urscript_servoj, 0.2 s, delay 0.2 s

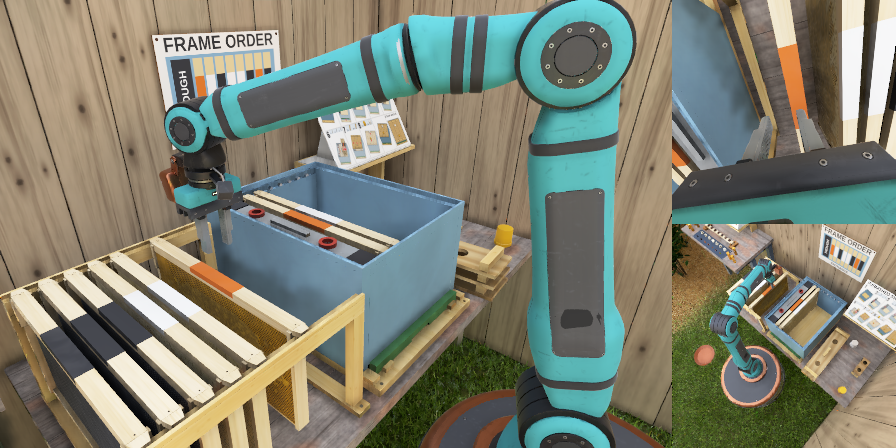R joints -16 6 101 -1 73 24, 684 172 331, 0 -1 -100, 14 99 -1, 35. Base. Camera 95 644 716, 50 -75 -44, -83 -55 -1
servoj([-0.2733, 0.1040, 1.7670, -0.0110, 1.2706, 0.4121])
rq_move(174)
set_base([0.000, 0.000, 0.0000])

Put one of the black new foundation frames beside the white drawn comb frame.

servoj([-0.4415, 0.1874, 1.6630, -0.0046, 1.2898, 0.5787])
set_base([0.000, 0.000, -0.0004])
